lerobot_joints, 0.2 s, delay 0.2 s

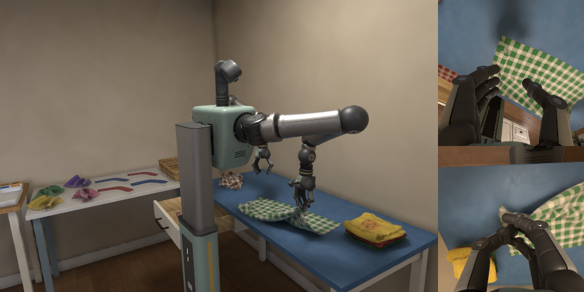R joints 110 61 -131 143 -69 -9 76, 301 -276 1002, -5 0 -100, 0 100 0, 0, tips 0 0 141, 23 -5 141, 0 15 149, -23 -6 142. L joints 107 36 -116 126 -69 2 -61, 412 152 1042, 0 0 -100, 51 -86 0, 40, tips 0 29 145, 23 -28 147, 0 -28 146, -23 -28 147. Torso joints 862. Base. Camera -647 -1148 1559, 49 84 -21, 86 -51 -5
{"right_j1.pos": 109.9, "right_j2.pos": 61.0, "right_j3.pos": -130.9, "right_j4.pos": 142.8, "right_j5.pos": -68.8, "right_j6.pos": -9.5, "right_j7.pos": 76.3, "right_grip.pos": 0, "right_thumb_x.pos": 0.0, "right_thumb_y.pos": 0.3, "right_thumb_z.pos": 141.4, "right_index_x.pos": 23.0, "right_index_y.pos": -5.4, "right_index_z.pos": 140.9, "right_middle_x.pos": 0.0, "right_middle_y.pos": 14.9, "right_middle_z.pos": 149.1, "right_ring_x.pos": -23.0, "right_ring_y.pos": -6.1, "right_ring_z.pos": 141.6, "left_j1.pos": 107.1, "left_j2.pos": 35.5, "left_j3.pos": -115.6, "left_j4.pos": 126.0, "left_j5.pos": -69.3, "left_j6.pos": 2.5, "left_j7.pos": -61.5, "left_grip.pos": 31, "left_thumb_x.pos": 0.0, "left_thumb_y.pos": 29.5, "left_thumb_z.pos": 145.3, "left_index_x.pos": 23.0, "left_index_y.pos": -27.7, "left_index_z.pos": 146.8, "left_middle_x.pos": 0.0, "left_middle_y.pos": -27.9, "left_middle_z.pos": 146.4, "left_ring_x.pos": -23.0, "left_ring_y.pos": -28.1, "left_ring_z.pos": 146.6, "t1.pos": 861.6, "forward.pos": 0.0, "left.pos": 0.0, "turn_left.pos": 0.0}

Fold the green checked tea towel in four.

{"right_j1.pos": 109.1, "right_j2.pos": 58.9, "right_j3.pos": -130.0, "right_j4.pos": 142.8, "right_j5.pos": -68.4, "right_j6.pos": -9.4, "right_j7.pos": 78.3, "right_grip.pos": 0, "right_thumb_x.pos": 0.0, "right_thumb_y.pos": 14.6, "right_thumb_z.pos": 132.4, "right_index_x.pos": 23.0, "right_index_y.pos": -5.4, "right_index_z.pos": 140.8, "right_middle_x.pos": 0.0, "right_middle_y.pos": -8.1, "right_middle_z.pos": 140.0, "right_ring_x.pos": -23.0, "right_ring_y.pos": -5.6, "right_ring_z.pos": 141.6, "left_j1.pos": 107.1, "left_j2.pos": 35.5, "left_j3.pos": -115.6, "left_j4.pos": 126.0, "left_j5.pos": -69.4, "left_j6.pos": 2.5, "left_j7.pos": -61.4, "left_grip.pos": 32, "left_thumb_x.pos": 0.0, "left_thumb_y.pos": 29.0, "left_thumb_z.pos": 145.3, "left_index_x.pos": 23.0, "left_index_y.pos": -27.8, "left_index_z.pos": 146.7, "left_middle_x.pos": 0.0, "left_middle_y.pos": -28.0, "left_middle_z.pos": 146.3, "left_ring_x.pos": -23.0, "left_ring_y.pos": -28.2, "left_ring_z.pos": 146.5, "t1.pos": 861.6, "forward.pos": -1.1, "left.pos": -6.9, "turn_left.pos": 0.0}
